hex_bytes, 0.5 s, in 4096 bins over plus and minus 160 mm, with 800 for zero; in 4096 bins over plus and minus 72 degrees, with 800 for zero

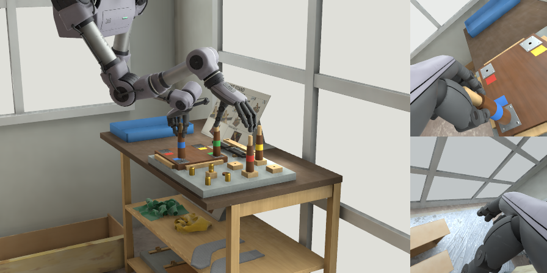R 88 481 1869, 0 100 0, 94 0 -35, 96, tips 15 -12 123, 26 105 124, 5 106 125, -16 106 122, -40 102 103. L -103 695 2558, 0 100 0, 55 0 -84, 20, tips 15 -29 124, 22 -65 125, 5 -64 125, -12 -43 55, -28 -41 51. Base. Camera 1716, 0 27 96, 100 0 0

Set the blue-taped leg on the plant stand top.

8008008008008008000008008008008008008008008008008008008008008008007FF7FE894800800800F1C800800800800800800800800800800800800800800800800800800
